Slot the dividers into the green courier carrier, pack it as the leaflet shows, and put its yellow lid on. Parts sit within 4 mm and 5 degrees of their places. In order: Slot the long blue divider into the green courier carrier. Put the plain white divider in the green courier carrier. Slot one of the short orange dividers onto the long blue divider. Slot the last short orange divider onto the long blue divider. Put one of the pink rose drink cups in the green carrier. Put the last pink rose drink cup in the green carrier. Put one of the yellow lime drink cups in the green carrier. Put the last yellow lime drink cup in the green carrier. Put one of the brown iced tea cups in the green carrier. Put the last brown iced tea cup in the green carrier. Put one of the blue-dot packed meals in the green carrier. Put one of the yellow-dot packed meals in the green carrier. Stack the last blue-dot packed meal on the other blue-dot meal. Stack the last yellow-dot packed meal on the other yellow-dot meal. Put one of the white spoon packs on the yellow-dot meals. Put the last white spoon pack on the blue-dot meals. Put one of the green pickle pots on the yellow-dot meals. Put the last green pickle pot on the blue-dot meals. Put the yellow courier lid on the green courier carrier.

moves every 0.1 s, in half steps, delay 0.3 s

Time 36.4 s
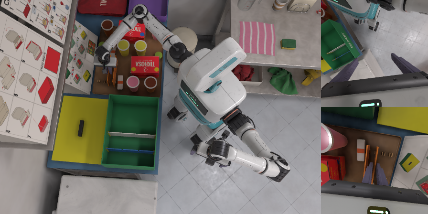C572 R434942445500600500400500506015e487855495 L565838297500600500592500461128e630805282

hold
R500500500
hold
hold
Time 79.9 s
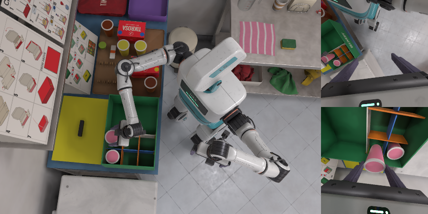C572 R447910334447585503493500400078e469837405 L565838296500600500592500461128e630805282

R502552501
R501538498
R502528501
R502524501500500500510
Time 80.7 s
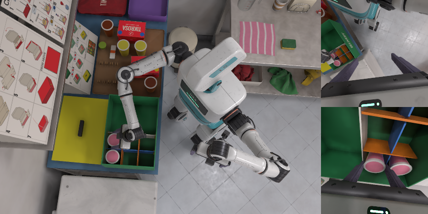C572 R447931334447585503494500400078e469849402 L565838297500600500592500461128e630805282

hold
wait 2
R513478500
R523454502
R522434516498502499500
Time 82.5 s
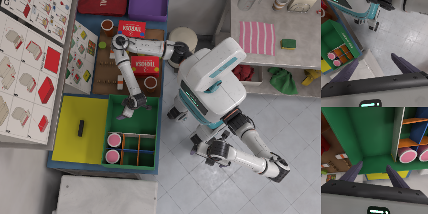C572 R460912377460591507466493406092e462838442 L565838296500600500592500461128e630806282

R504506610494524487500
R491504609494524487500
R483504607495524490500
R485502607497522490500
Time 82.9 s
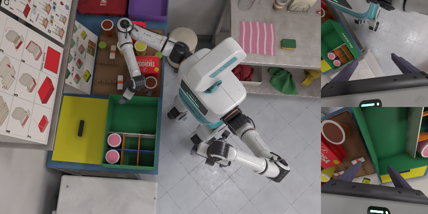C572 R464913404470595509449492414100e471845476 L565838297500600500592500461128e630806282

R493502608497518490500
R505502610494518492500
R514502609496518492500e608554562
R526502605496518492500e610552548
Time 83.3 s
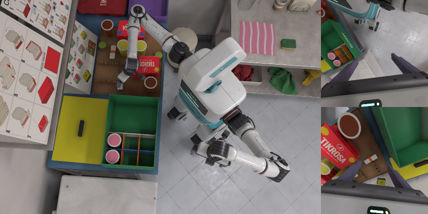C572 R461914428480598508435493425100e491854498 L565838296500600500592500461128e630806282

R537504600496516492500e616530539
R545504601498514493500e622500533
R547504600498514493500e625476525
R551506596498514493500e624464514
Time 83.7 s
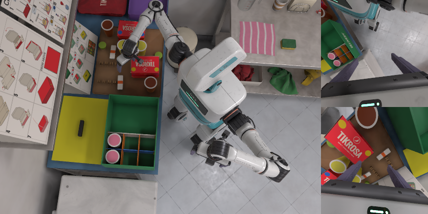C572 R465914451487599505425493434100e517864510 L565838297500600500592500460128e630805282

R554506593498516493500e618476502
R549510583496518492500
R540516572495520490500
R524520551495518490500
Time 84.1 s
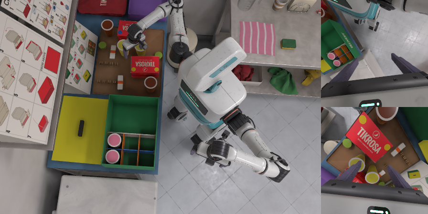C572 R475915470492600504419496441100e538860514 L565838297500600500592500461128e630805282

R511520529496512492500
R504514514
hold
R500500500502502501500
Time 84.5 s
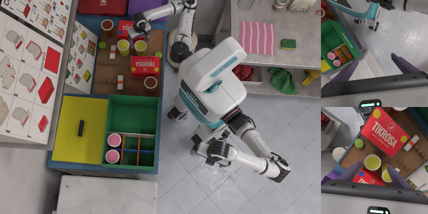C572 R484918485499600500412499453100e554859512 L565838297500600500592500461128e630805282

hold
hold
R499518497e502510501
R499538497e498514499
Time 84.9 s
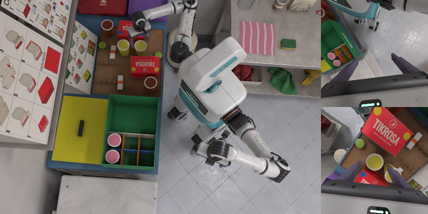C572 R484920487500600500411500455100e555859512 L565838297500600500592500461128e630805282

R501546498e503510499
R500544500e501508498
R500536500
R500526500500500500473
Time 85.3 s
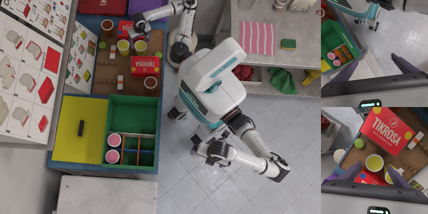C572 R484924487500600500411500455100e555861512 L565838296500600500592500461128e630806282

R500516500
hold
hold
hold
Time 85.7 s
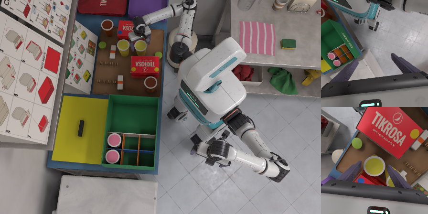C572 R484932487500600500411500455100e554862512 L565838297500600500592500461128e630806282

hold
hold
hold
R500500500500500500493
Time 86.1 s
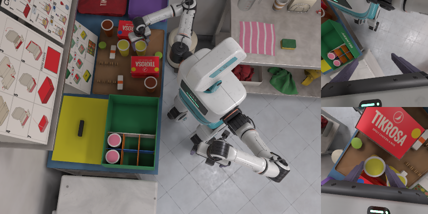C572 R484933487500600500411500455078e555862512 L565838297500600500592500461128e630806282

R500500500500500500504
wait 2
R500474500
R501444498e502494501
R499416496e495488502
R499398491
R498392480e482452509
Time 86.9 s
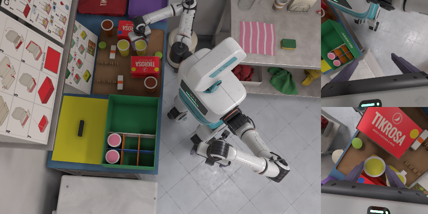C572 R484927487500600500411500455078e555861512 L565837297500600500592500460128e630805282

R497396467e470450506 Le500500500
R497408448e459452507
R495420430e449450505
R494438415e438446501
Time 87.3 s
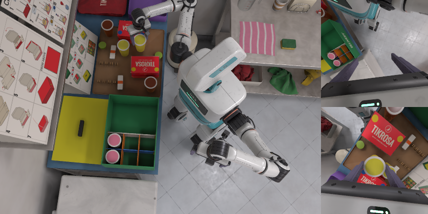C572 R484904483500600500410500455078e550853513 L565838297500600500592500461128e630805282

R492454404e418458497
R490470397e402478495
R491484393
R492492391
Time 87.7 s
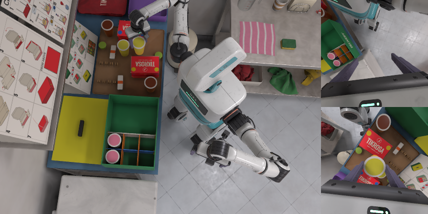C572 R482890465500600501410500455078e536842513 L565838296500600500592500461128e630805282

R493496389
R492498391
R491498393
R491496395e361564395 Le502500501
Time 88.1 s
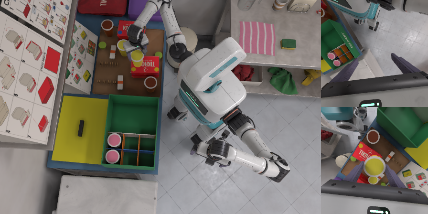C572 R481888445500600501411501455078e516841510 L565838297500600500592500461128e630805282

R493496395e390534391 Le504500501
R493494394e411504392
R494496392e432492393 Le500496500
R493498389e446478400 Le499500502
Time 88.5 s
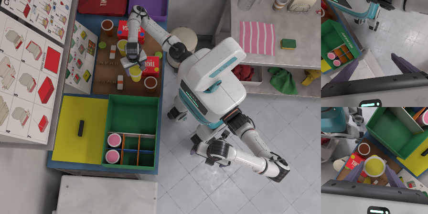C572 R479888422500600501410500455078e483853492 L565838297500600500592500461128e630805282

R493496389e460466409
R492494391e472454412
R492496391e483444417
R492496391e491442418
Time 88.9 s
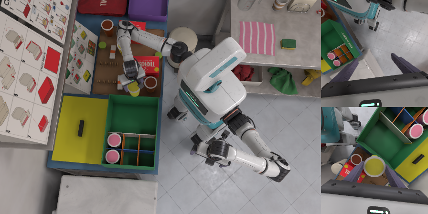C572 R477887398500600501410501456078e467851467 L565838297500600500592500461128e630805282

R492496391e495458411
R493496389e499474406
R493496389e504486404
R491496388
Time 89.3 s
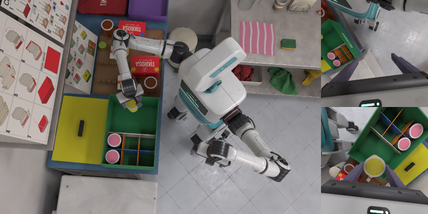C572 R476887374500600502410501456078e462840447 L565838297500600500592500461128e630805282

R490496390
R492498391
R493498389
R491500388
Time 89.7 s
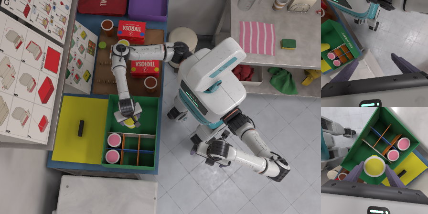C572 R474886350500600502410501456078e463836425 L565838297500600500592500461128e630805282

R490502390
R491508401
R492512414
R494516439
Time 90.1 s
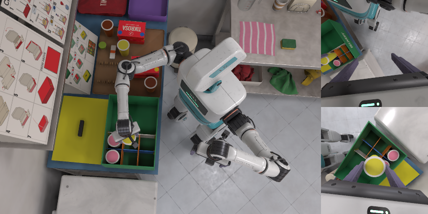C572 R472886324500600502410501456078e474834396 L565838296500600500592500461128e630805282

R494518462
R493512483
R498504495
hold
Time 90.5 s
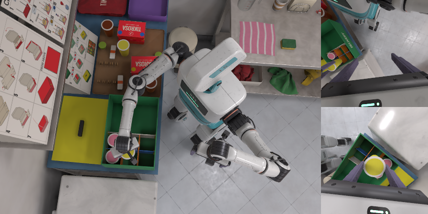C572 R471889310500600501410500456078e484836383 L565838296500600500592500461128e630805282

hold
R499516502498500499500
R497534501
R497552501499500497500
R500562500
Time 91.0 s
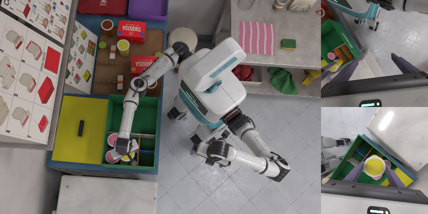C572 R471890309500600500410500455078e486837381 L565838296500600500592500461128e630805282

R500568500
R502568501
R502566501
R500566500
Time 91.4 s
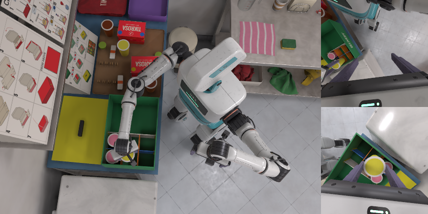C572 R470901309501600499410500456078e483842383 L565838296500600500592500461128e630805282

R500566500
R500564500
R500552500
R500540500
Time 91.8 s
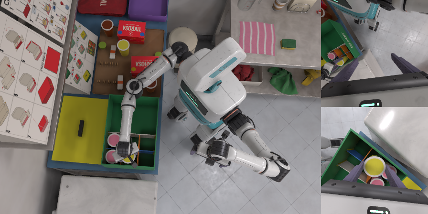C572 R471917309501600500410500455078e481850384 L565838296500600500592500461128e630805282

R500528500
R500524500500500500510
R500514500499500502506
R502506501
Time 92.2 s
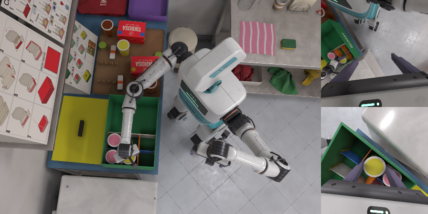C572 R471930309501600499411501455078e481857384 L565838296500600500592500461128e630805282

R499502502500500500500
hold
hold
hold
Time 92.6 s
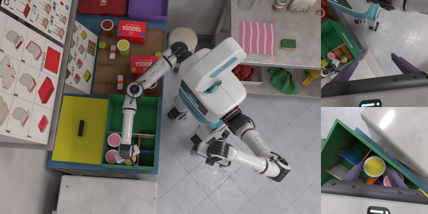C572 R471932309500600499411499455088e481858384 L565838297500600500592500461128e630805282

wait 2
R500474500
R501448504
R498432529500506500500
R496434558500512500504
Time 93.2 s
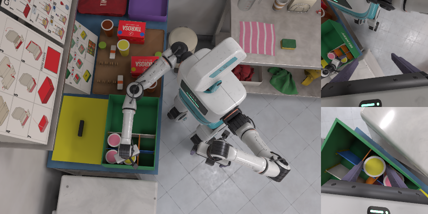C572 R471932309500600499411500455084e481857384 L565838297500600500592500461128e630805282

R491448584500518500500
R491468603501520498506
R492484612501518498500
R491490614503516499500
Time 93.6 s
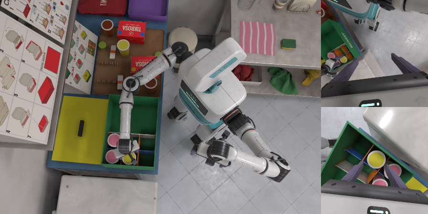C572 R470920315500600499409499459084e475851391 L565838296500600500592500461128e630805282

R491496614503516497500
R491500614503518497504
R491502614503518499500
R491502614503518499500
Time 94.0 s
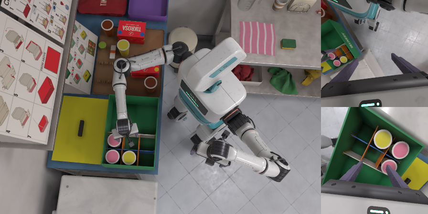C572 R468915338499600498404499472090e464849414 L565838297500600500592500461128e630805282

R491500614503518499500e504494614
R491500614501520498504
R491502614501520498500
R491502616503518499500
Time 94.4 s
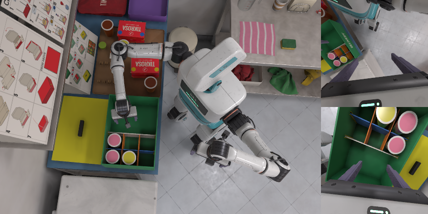C572 R466915366500600499401499487094e461849445 L565838297500600500592500461128e630805282

R491502614503518499500
R491500614503520499500
R491502614503520499500
R491502614503518499500
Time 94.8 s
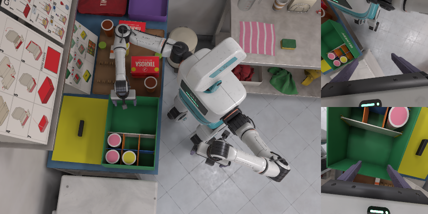C572 R464915391499600499400499501098e468850470 L565838297500600500592500461128e630805282

R492500612503518499500
R492500612503520499500
R492500612503520499500
R490500611502518501500
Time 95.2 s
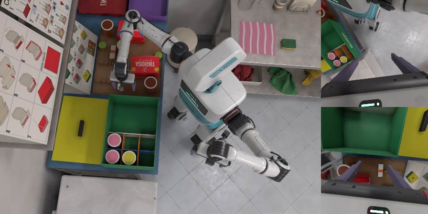C572 R462915416500600499401500516098e483852491 L565838297500600500592500461128e630805282

R490500611502518501500
R490500613503518499500e585516543
R490500613501516498500
R490502611500514500500
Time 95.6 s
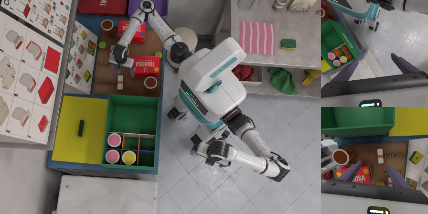C572 R461915437500600499404500528098e497854503 L565838297500600500592500461128e630805282

R492504612502514501500
R491506609502516501500e555510513
R490510600502518501500
R493516587502518501500
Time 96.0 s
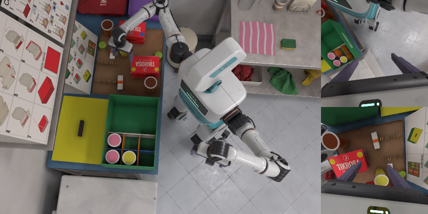C572 R458915462500600499408501540098e515856511 L565838297500600500592500461128e630805282

R496520560503514499500
R497518533502510501500
R499512515502506501500
hold
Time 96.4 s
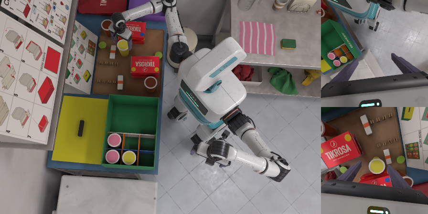C572 R457917483500600499414501551098e526858513 L565838297500600500592500461128e630805282

hold
hold
hold
R499518497
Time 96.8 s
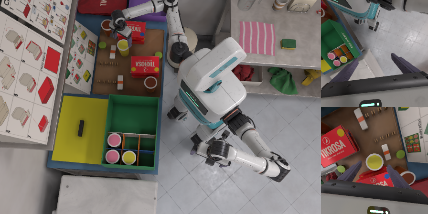C572 R457920488501600500417501555098e527857513 L565838297500600500592500461128e630805282

R499538497502500501500
R498546499e500506500
R500546500e500508500
R500536500e500504500
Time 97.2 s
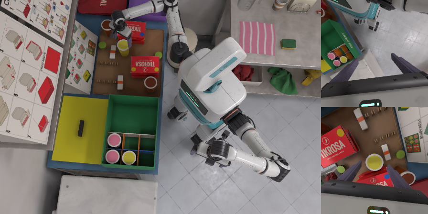C572 R457921488500600500417500555098e527857513 L565838297500600500592500461128e630805282

R500524500499500502475e503504499
R498514499 Le501498498
R500508500500500500500e502502501
Re496492501
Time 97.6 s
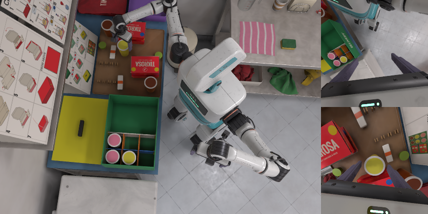C572 R456931488500600501417500555098e527858513 L565837297500600500592500460128e630805282

hold
hold
R500498500500500500493
R500498500500500500504
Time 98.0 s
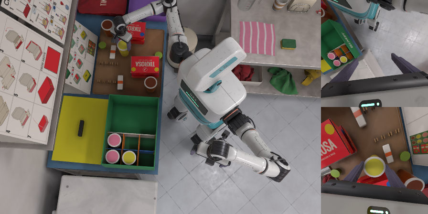C572 R456933488500600501417500555078e527858513 L565838297500600500592500461128e630805282

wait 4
R500496500
hold
hold
hold
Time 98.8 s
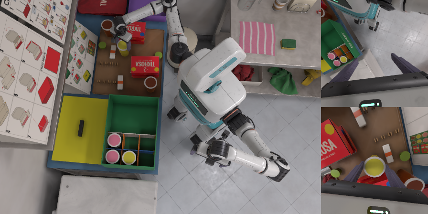C572 R456933488500600500417500555078e526858513 L565838297500600500592500461128e630805282

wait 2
R501472498
R501442496
R501416490e502502501
R503400480e490502499
R505398463e479482499
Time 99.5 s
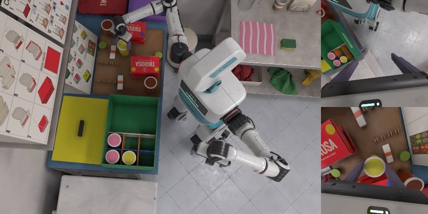C572 R456929488500600500417500555078e527857513 L565838297500600500592500461128e630806282

R506406447500500500500e472462496
R508420429e467452492 Le503492499
R507434413e460446488
R511454404e447470483
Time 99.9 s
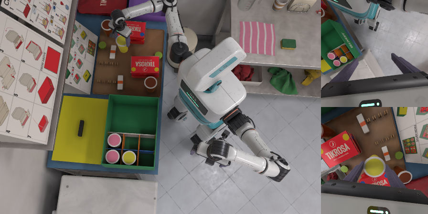C572 R457911483500600500417500555078e525856513 L565838297500600500592500461128e630806282

R511464398e431500478
R510474393e425510473
R510482393e417512464
R510486393e412514454
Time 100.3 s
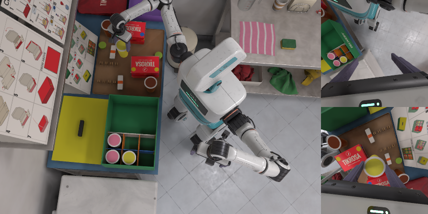C572 R459896466500600501417499555078e515847511 L565838296500600500592500461128e630805282

R510486393
R513486392
R513484392
R510486393
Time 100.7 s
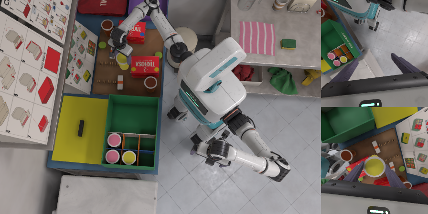C572 R461892442500600501417499555078e497850503 L565838297500600500592500461128e630805282

R510486393e426500408 Le498500499
R511486391e442478407
R513484392e452462409
R513484392e462456415
